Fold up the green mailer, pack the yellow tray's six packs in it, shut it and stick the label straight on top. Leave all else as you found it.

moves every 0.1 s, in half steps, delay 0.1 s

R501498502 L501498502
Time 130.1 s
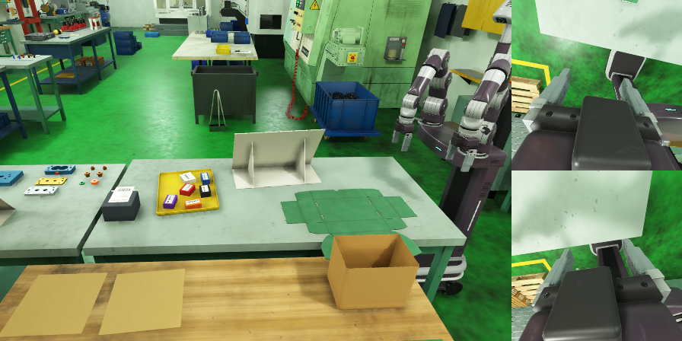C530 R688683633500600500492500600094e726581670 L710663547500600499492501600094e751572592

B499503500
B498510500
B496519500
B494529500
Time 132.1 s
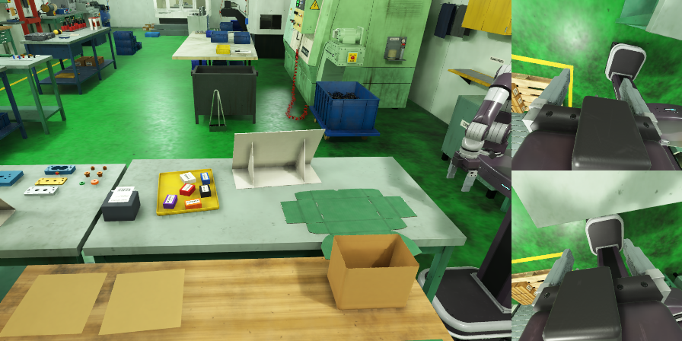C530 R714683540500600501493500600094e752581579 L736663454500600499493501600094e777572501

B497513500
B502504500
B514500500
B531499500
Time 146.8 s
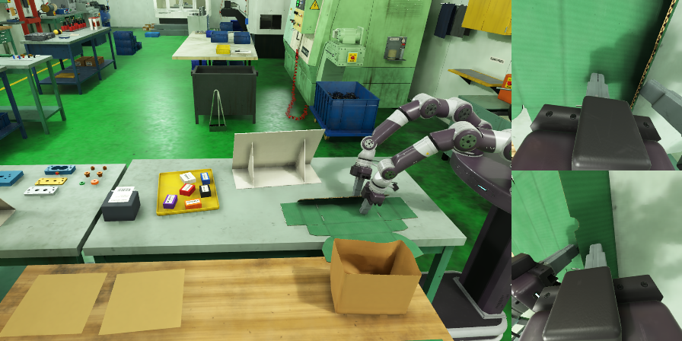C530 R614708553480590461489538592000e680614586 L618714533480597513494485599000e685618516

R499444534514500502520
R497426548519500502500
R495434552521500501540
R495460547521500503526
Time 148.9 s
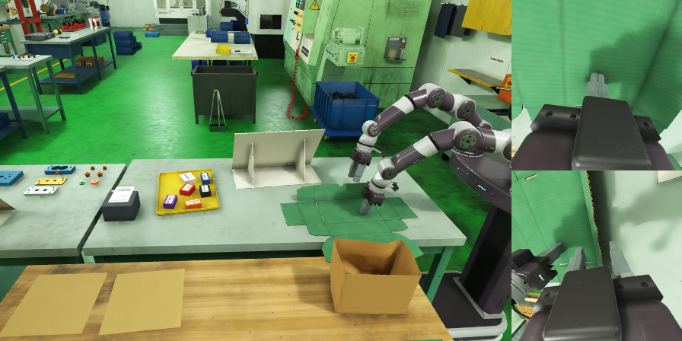C530 R613694567478596482488516598046e685603587 L618714533480597513494485599000e685618516

R497566490502498481500
R501560479501500493471
R504538473502500499500
R504514471503500501500
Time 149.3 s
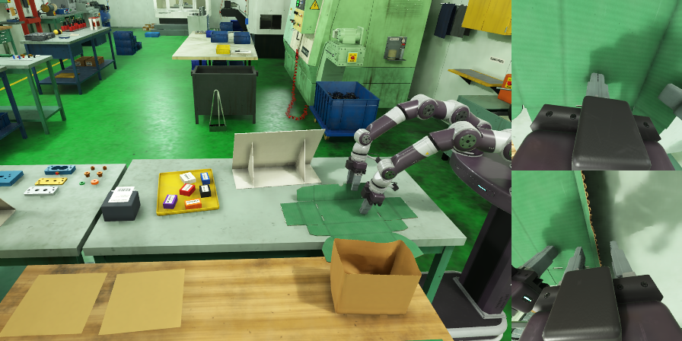C530 R613706565490598483488516598042e678615585 L618714533480597513494485599000e685618516

R504502480503500501500
hold
R500500500
R498500501500500500480
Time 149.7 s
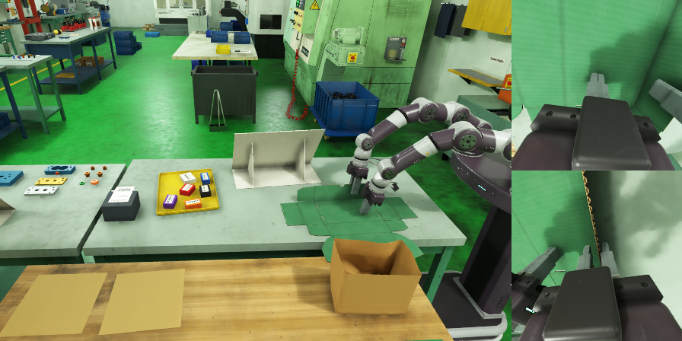C530 R613708561490598485488514598020e678617582 L618714533480597513494485599000e685618516

hold
hold
hold
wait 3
L503494501
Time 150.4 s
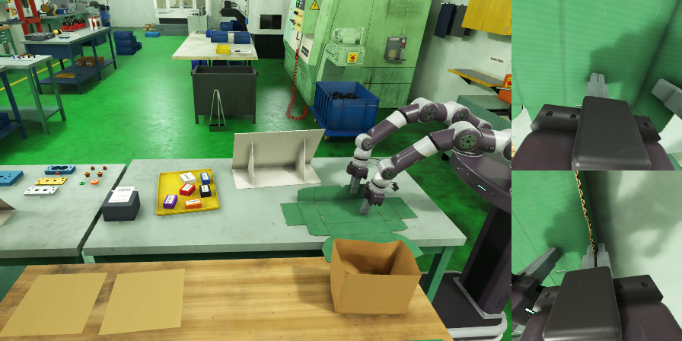C530 R613708561490598485488514598007e678617582 L618714533480597513494485599000e685618516

R502498504 L503476501
R511498521 L501474502
R521498543
R525498555
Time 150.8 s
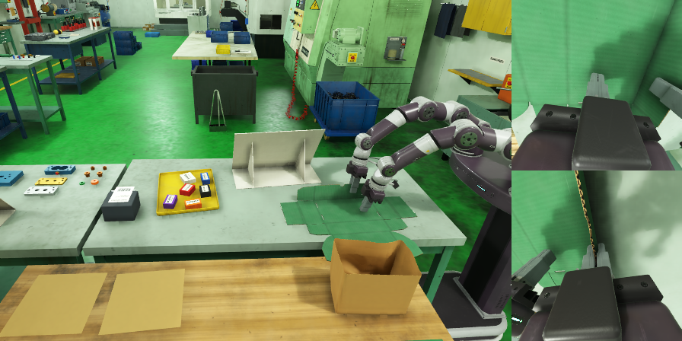C530 R614708564490598485488514598007e679616583 L617711533481597513494485599000e686615516

R522498554 L503496501
R514500533
R506500513
hold
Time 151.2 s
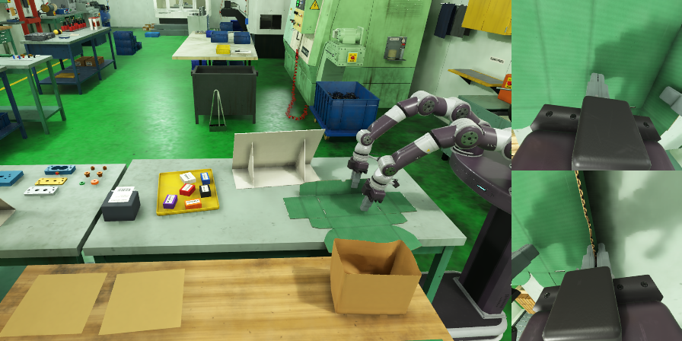C530 R617708572490598484488514598007e680611589 L618710533480597513494485599000e686615516

hold
hold
L503460501
R506498499 L504428498
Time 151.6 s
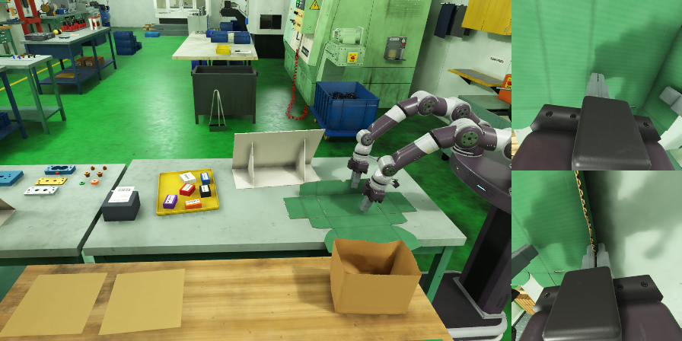C530 R617708572490598485488514598007e680611589 L618710533481597513494485599000e686615516

R522496500 L513436489
R541496502501502502500 L526472480502500499500
R562496503510504502500 L540488469503500496500
R578496499519506502500 L548488458
